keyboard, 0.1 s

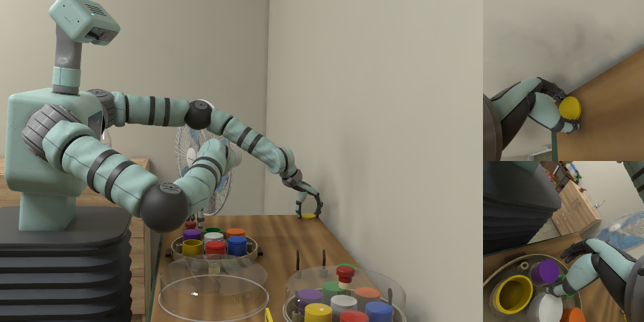R -112 396 1312, 0 100 0, -47 0 88, 54, tips 13 5 104, 18 72 105, 3 72 105. L 216 463 1620, 0 100 0, -92 0 -38, 47, tips 13 -10 105, 18 -67 106, 3 -71 105. Base. Camera 1330, 0 18 98, 100 -2 0

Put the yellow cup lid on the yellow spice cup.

R> d16 r1 s6 e3 L> a1 r1 x1 index 0 -2 0
